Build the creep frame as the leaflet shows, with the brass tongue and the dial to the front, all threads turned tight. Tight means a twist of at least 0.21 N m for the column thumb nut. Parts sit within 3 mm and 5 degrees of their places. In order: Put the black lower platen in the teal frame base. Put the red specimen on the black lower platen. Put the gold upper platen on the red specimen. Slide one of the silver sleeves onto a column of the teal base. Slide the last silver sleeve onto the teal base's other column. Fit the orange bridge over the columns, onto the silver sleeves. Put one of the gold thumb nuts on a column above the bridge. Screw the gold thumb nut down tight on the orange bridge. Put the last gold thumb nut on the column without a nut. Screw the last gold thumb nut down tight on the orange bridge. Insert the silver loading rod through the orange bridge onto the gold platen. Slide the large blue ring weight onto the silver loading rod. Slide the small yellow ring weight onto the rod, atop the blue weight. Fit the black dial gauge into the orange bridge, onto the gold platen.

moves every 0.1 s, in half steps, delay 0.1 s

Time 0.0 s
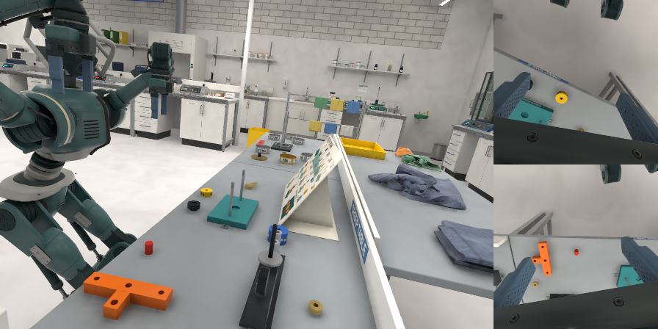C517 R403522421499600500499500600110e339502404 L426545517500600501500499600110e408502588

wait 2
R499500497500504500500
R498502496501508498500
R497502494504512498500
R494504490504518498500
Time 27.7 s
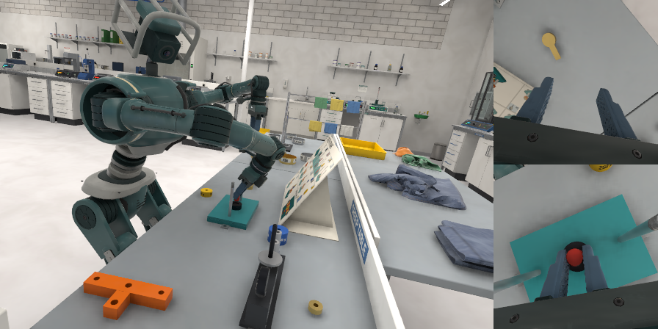C517 R501601481455587520541500591019e483531412 L516561563500600500477500597056e477524624

R500510500
R500510500
R500510500
R500510500
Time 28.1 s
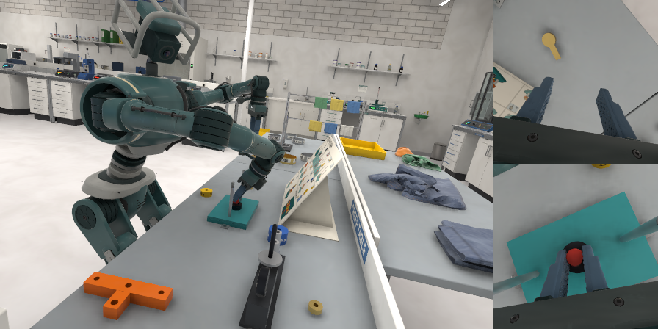C517 R501603481455587520541500591019e483533412 L516561563500600500477500597056e477524624

R500510500
hold
R500500500
hold
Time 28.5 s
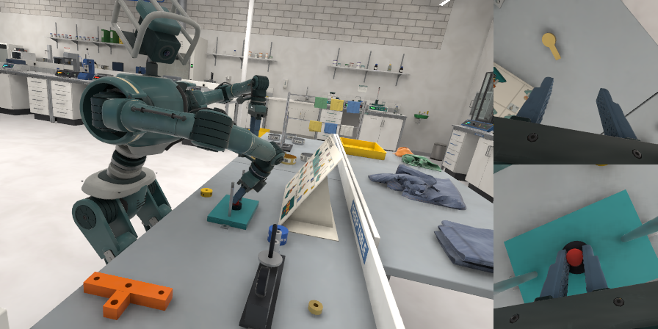C517 R501605481454587520541500591019e483533412 L515561563500600500477500597056e477524624

hold
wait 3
R500500500500500500513
hold
hold
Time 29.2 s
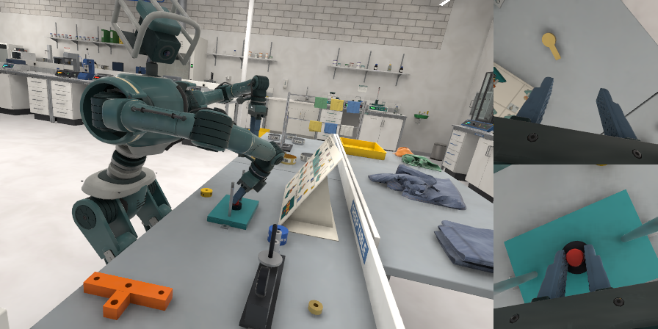C517 R501605481455587520541500591027e483533412 L516561563500600500477500597056e477524624

hold
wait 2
R500472500 L500522488499494506500
R500438500 L500548477497486512500
R499408497 L502570464494478518500
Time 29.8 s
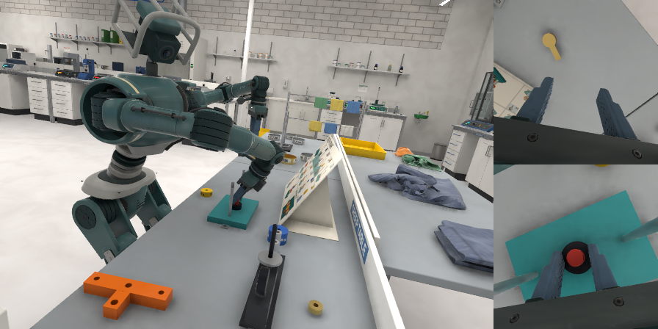C517 R501604481455587520541500591032e483532412 L516561563500600499476500597056e478524624

R496390491500502500500 L501586454492474521500
R490388473499504497500e473432471 L500594452490472522500
R483396453497506494500e459432455 L501592450490472522500
R475410432494508487500 L502586453488474521500
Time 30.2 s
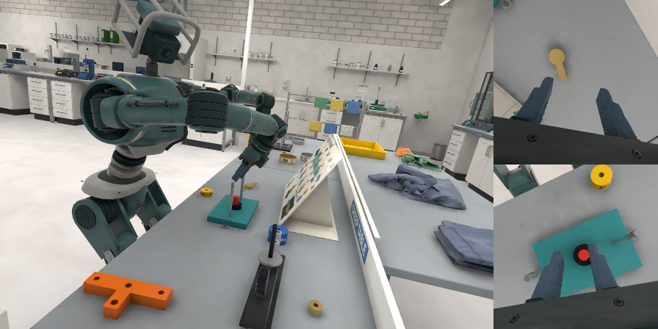C517 R500581478456587521542500591032e479521407 L516580553484598493458500591056e484525620

R469428415492510486500 L501574459488476516500
R465444405490510485500 L502556469491482511500e521510484
R464458398490512485500 L500538479493488508500e513502489
R462472395489512482500 L502518489e505502496
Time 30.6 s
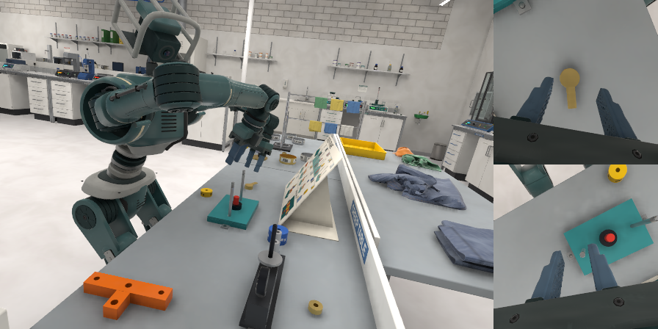C517 R495566463465592519548500588032e464510392 L516595545474595483444500583056e491528616

R461482392489512482500e399502435
R462488390487512483500e399506444
R461494387486514485500e394518448
R461502387486514485500e394536455
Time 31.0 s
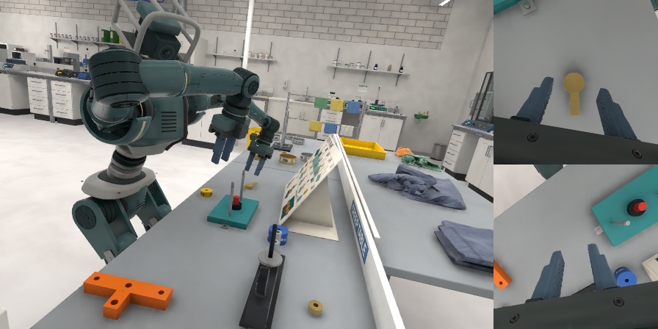C517 R487560441480597515556499583032e442510377 L516598543472594479441500581056e492528615

R462506390486512485500e394540464
R463508396486512485500
R467510409488510489500
R477510429491508492500
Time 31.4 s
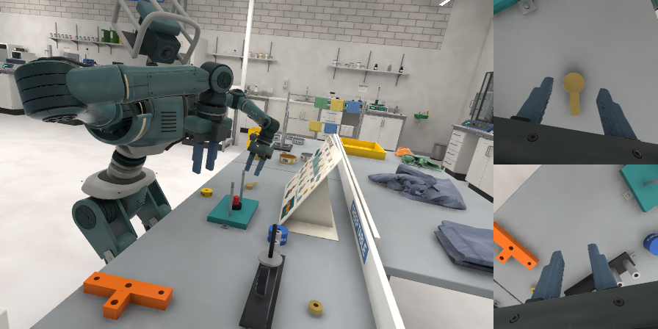C517 R478560414495600505565499576032e420518369 L516598543472594479441500581056e492528615

R484508452492506493500
R492504474
hold
hold
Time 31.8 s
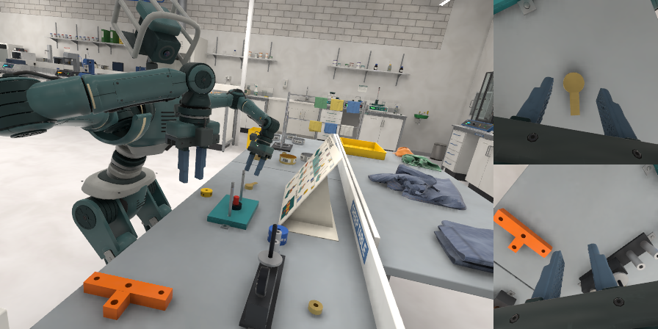C517 R474561403501600501568499574032e410525368 L516598543472594479441500581056e492528615

hold
L497524498
L495548497500502500500
L496560500
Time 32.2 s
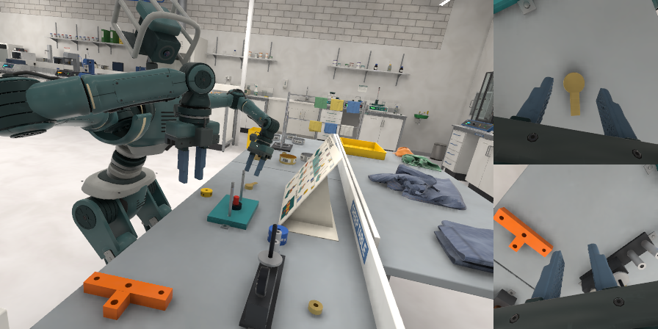C517 R474561403500600500568500574032e410525368 L516600543473594479441500581056e492529615

L497560501500502500500
L498550499
L498538499
L500520500
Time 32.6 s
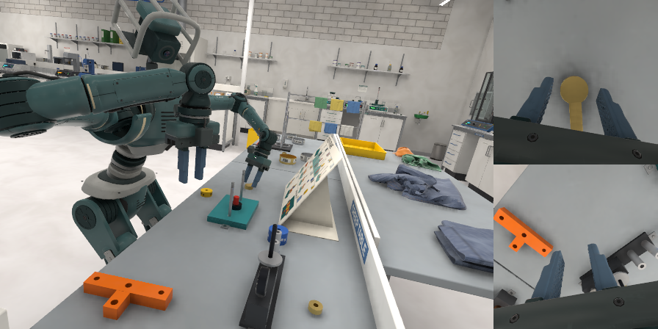C517 R474561403500600500568500574032e410525368 L515612543472594480442500582056e495532613

hold
L502502501
hold
L502502501500500500469
hold
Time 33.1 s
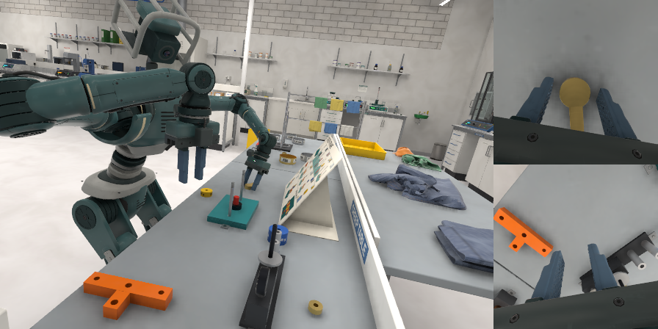C517 R474561403500600500568500574032e410524368 L515615543472594480442500582057e495533612

hold
hold
hold
hold
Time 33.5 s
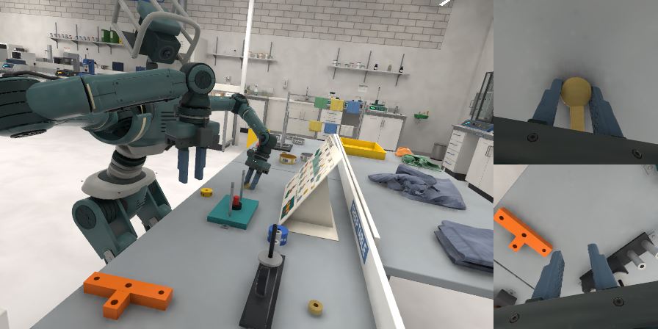C517 R474561403500600500568500574032e410525368 L515615543472594480442500582035e495533612

L499496497
L499474495500498500500
L499444490500492500500
L494424474500478500500
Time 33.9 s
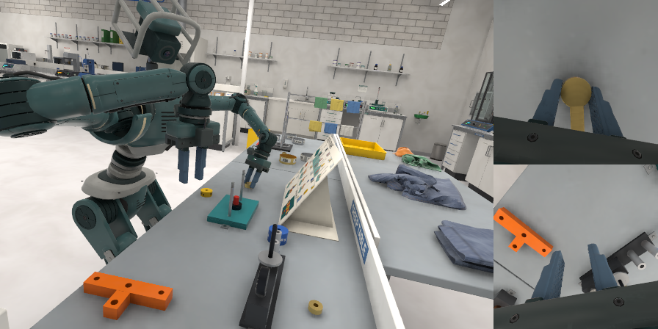C517 R475562403500600500568500574032e410525368 L515611542472594480441500581035e495533613

L490418457500464500500
L488420445500452500500
L489424438499446502500e503468495
L489426436499444502500
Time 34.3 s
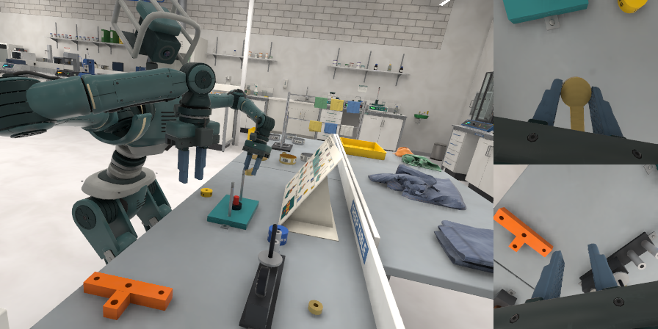C517 R474561403500600500568500574032e410524368 L513596534478594474424500565035e493528614

L486428436499444502500
L487432435500442500500
L487438435500442500500
L487444430499438502500e525452457
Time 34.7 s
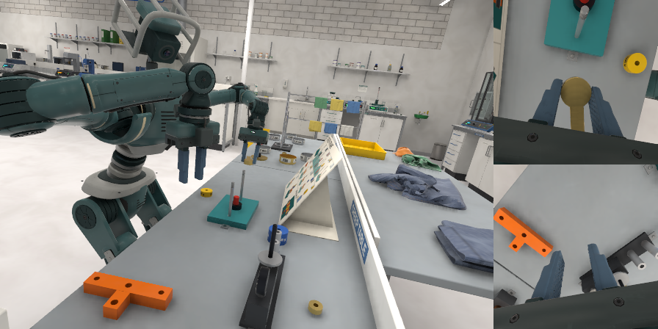C517 R474561403500600500568500574032e410524368 L511579519493594467403500522035e496521610

L486452429499436502500e526440443
L486462429499434502500
L486470429498434499500
L486482429498434499500
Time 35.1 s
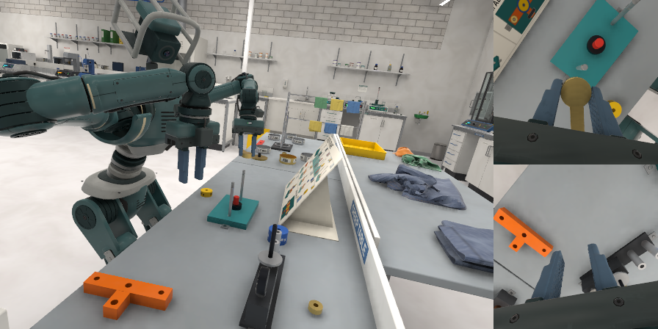C517 R474561403500600500568500574032e410524368 L508570506506594467402500481035e502509598

L484492428499432502500
L484502428499430502500
L485516431499432502500e508454375
L486548444500444500500
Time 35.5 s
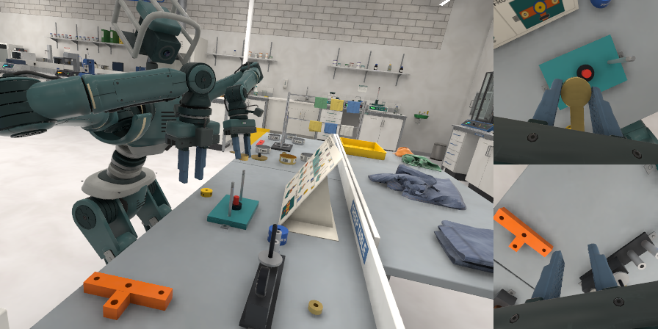C517 R474561403500600500568500574032e410524368 L505569488524594475427500432035e507497575

L489582459500456500500
L492596477497474501500
L497594489497488501500
L498576499
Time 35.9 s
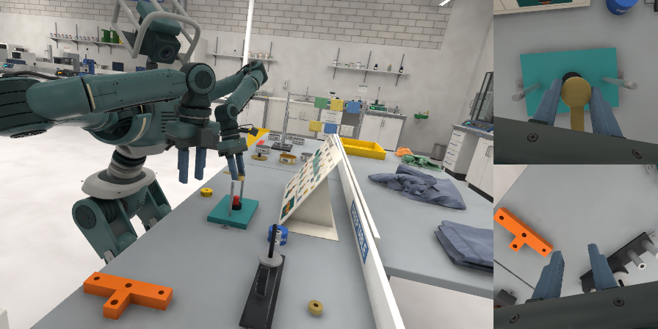C517 R475562403500600500568500574032e410524368 L503586480530594482448500415035e510497553

L499552502e509526477
L499526502
hold
hold
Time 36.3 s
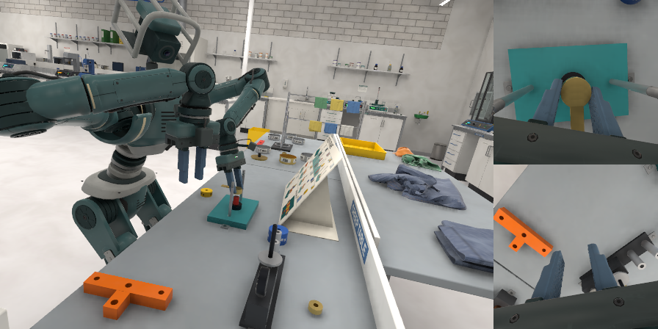C517 R474561403500600500568500574032e410524368 L503595480530594482449500414035e512504547

hold
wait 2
L500502500500498500500
L502506501
L502510501500498500500
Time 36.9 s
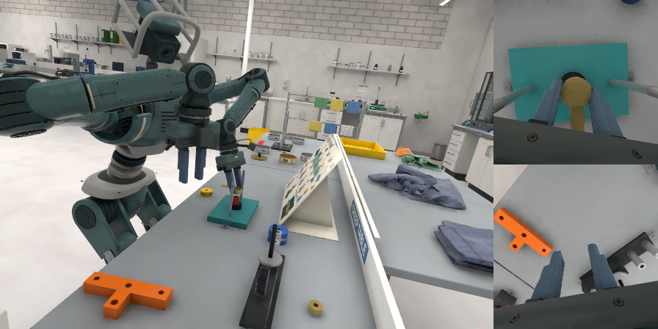C517 R474561403500600500568500574032e410524368 L503595480530594482449500414035e513504547

L500510500500496500500
L500510500
L500510500
L498510499
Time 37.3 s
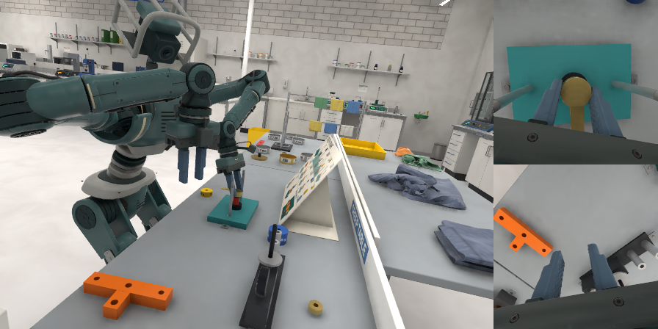C517 R474561403500600500568500574032e410524368 L503598480530594483451500413035e513505546

L498510499
L500510500
L500508500
L499506502
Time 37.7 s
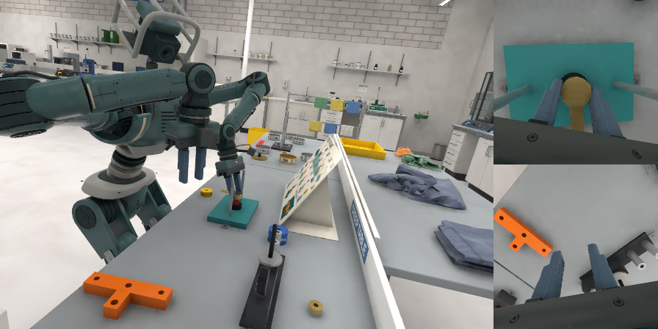C517 R474561403500600500568500574032e410524368 L503600480530594483451500413035e514507545

L500500500500500500500
hold
hold
hold
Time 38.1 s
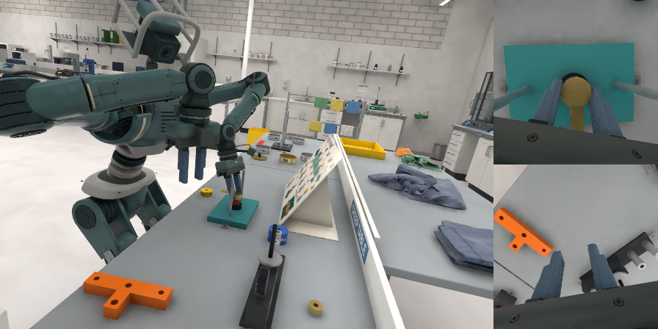C517 R474562403500600500568500574032e410524368 L503600480531594483451500413035e514507545

hold
hold
L499500502500500500513
hold
hold
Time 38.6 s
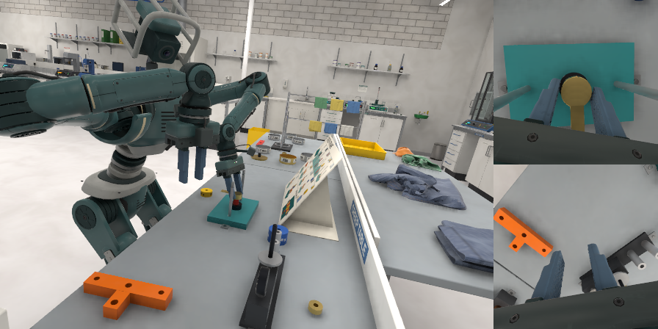C517 R474561403500600500568500574032e410524368 L503600480531594483451500413040e514507545

hold
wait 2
R527512506502506501500 L500472500
R555524513502514504503 L500440500
R581536519506520506500 L502410501
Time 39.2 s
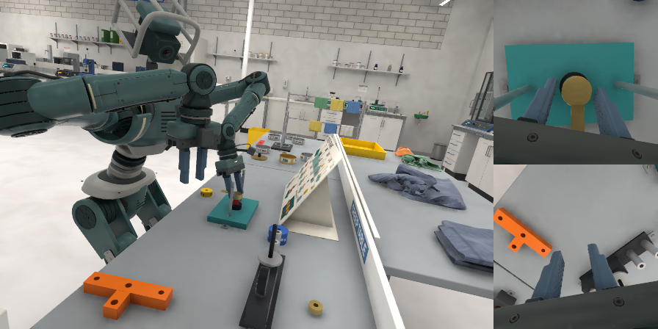C517 R476562404500600501569499572032e412524368 L503598480531594483451500413048e513506546

R598544522508524507500 L503392506e473438547
R606548525509526505500 L506388526e470440568
R608546526507526504500 L509394549502500504500e470456587
R611548528507526504500 L513406573503500506500
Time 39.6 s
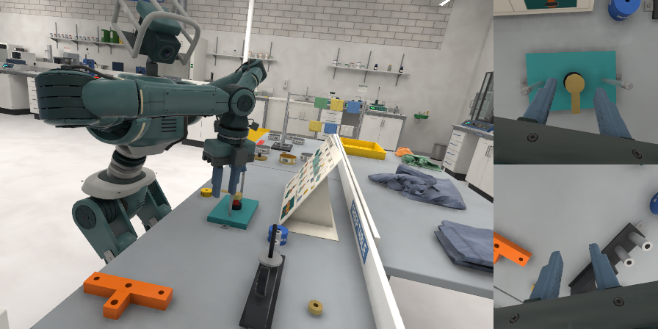C517 R496571408495600506580500560035e431519371 L504576483531594483451500413048e508494557

R612548526508526502503 L516422588503500506500
R603544523508524502500e586508543 L520440602504500505500
R590538520508522502500 L522452610504500505500
R571528518506516501500 L521468619505500507500
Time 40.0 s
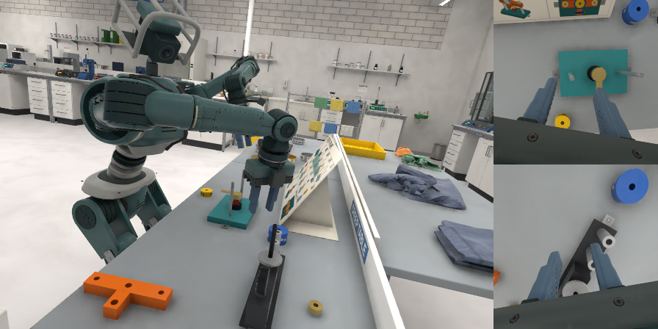C517 R519582414493599513590501544038e452520380 L507559501527595484451500413048e501491582

R549520512505512499500 L521482619505500507500e450548614
R525510505 L522494621505498507500e443556606
L523504624507498508500
R502498501 L523514624508500507500
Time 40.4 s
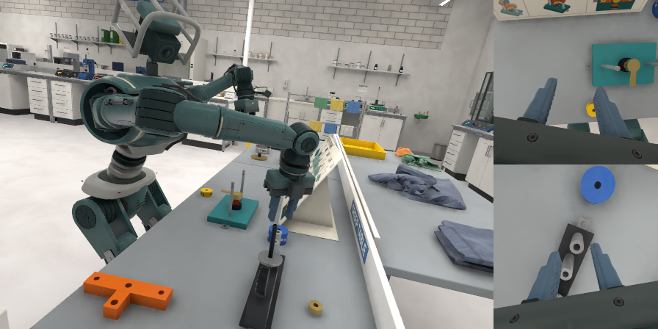C517 R530586417494598517594500535038e462523386 L511554526522597486451499413048e490502607

L524520622506500506500
L521524612506498506500
L519526599506498506500
L513522573
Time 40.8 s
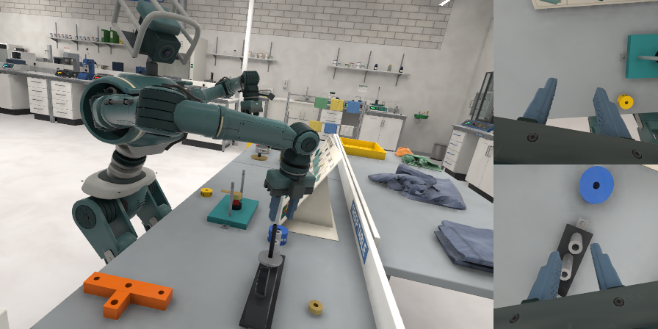C517 R530586417494598517594499535038e462522386 L515557551517598489451499413048e477519624

L509516552505498503500
L506508526
L504504509502500501500
hold
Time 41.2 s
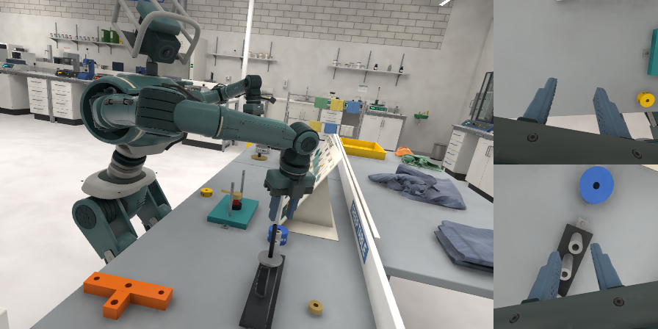C517 R530586417494598517594499535038e462522386 L516560562515599492451500413048e471527628

L500500500
R500504500
R498524499
R497546501499500502500
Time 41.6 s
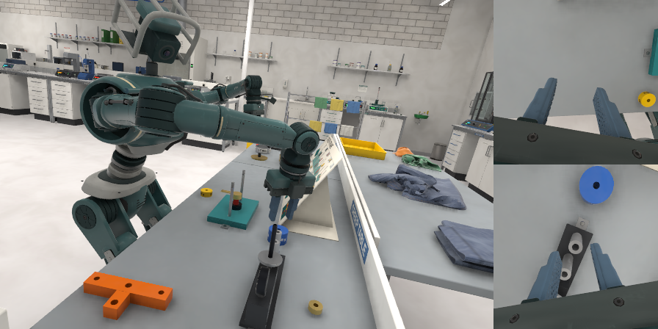C517 R530586417494598517594499535038e462523386 L517560562515599492451500413048e470527628

R497556501
R500556500
R500550500
R500538500
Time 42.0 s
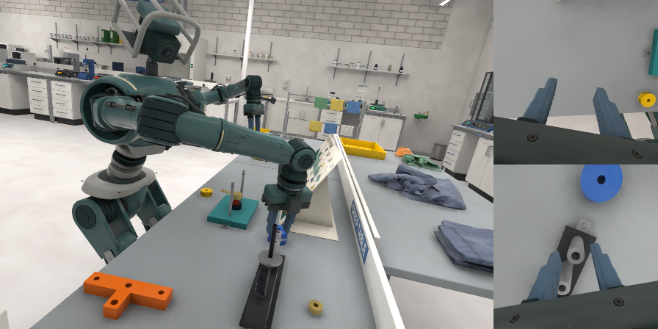C517 R530597417494598516594500535038e463527386 L517560562515599492451500413048e471527628

R500522500
hold
hold
hold
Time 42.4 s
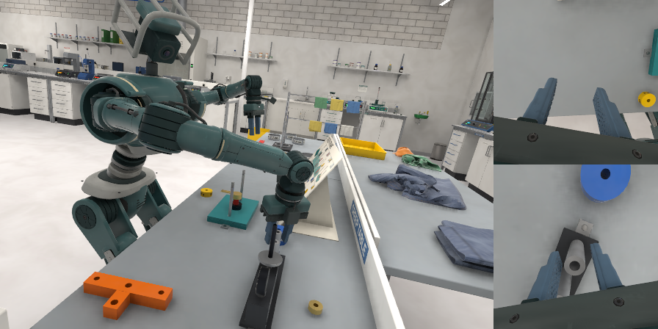C517 R530603417494598517594500535038e463530386 L517560562515599492451500413048e471527628

R500498500500500500474
hold
hold
hold
hold
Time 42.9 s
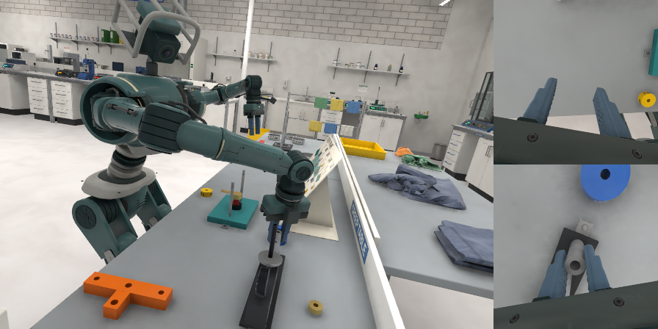C517 R530603417494598517594500535022e463530386 L517560562515599492451500413048e471527628

hold
R500488500
R500464500
R499440502
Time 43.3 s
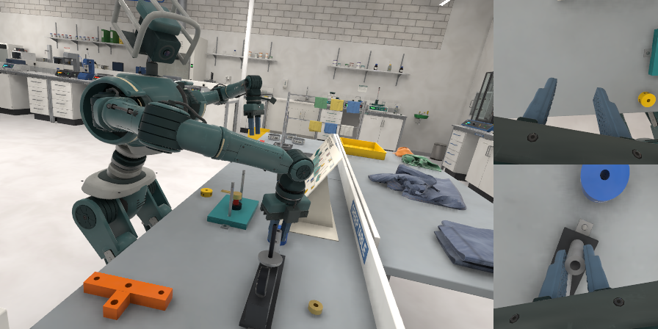C517 R530602417494598517594500535021e463530386 L517560562515599492451500413048e471527628

R493430508500496500500
R484426523500490500500e489460498
R471422541500480500500
R461418559500472500500
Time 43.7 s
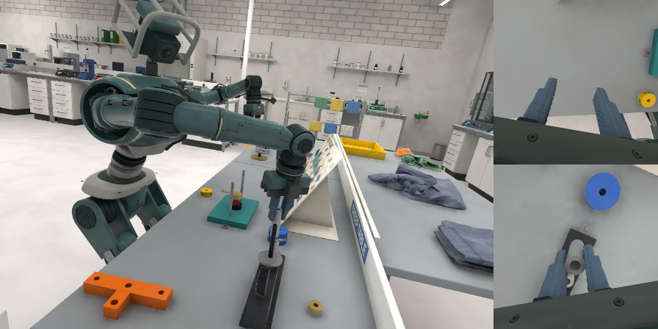C517 R528588419493598516592500538021e461523385 L517560562515599492451500413048e471527628

R454420568500468500500
R447432576499464502500
R443446582501460503500
R440460588502458501500e509472517
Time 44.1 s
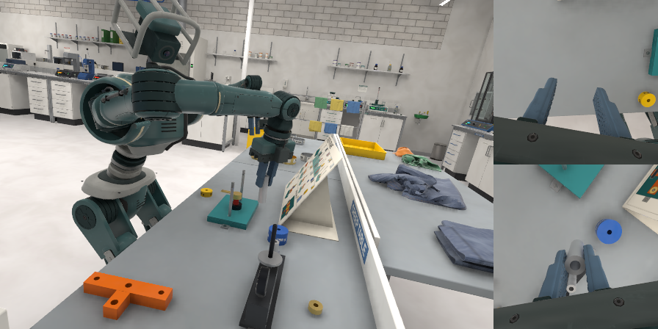C517 R517570435489599513578500562021e459515386 L517560562515599492451500413048e471527628

R439476589500456500500e514476520
R442490589500458500500e522482526
R445502583501460503500
R456508567502468501500
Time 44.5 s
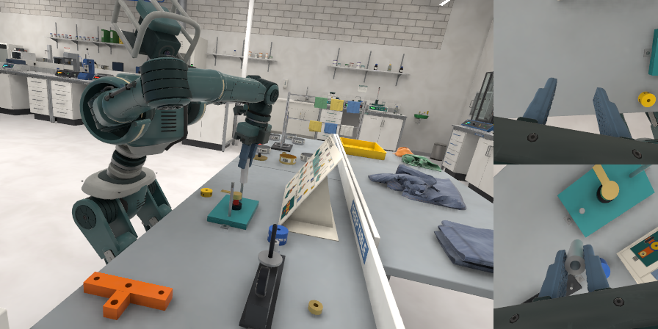C517 R503565454486599509555500584021e462510390 L517560562515599492451500413048e471527628

R467508548502476501500
R478506529500486500500
R492502514500494500500
hold
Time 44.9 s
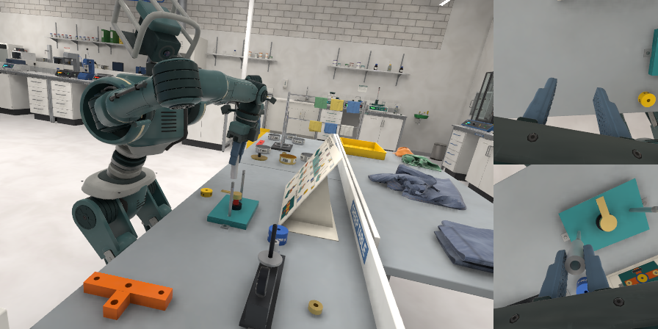C517 R497567463484598507542500591021e467509395 L517560562515599492451500413048e471527628

R501500498
hold
R501504498
R501508498
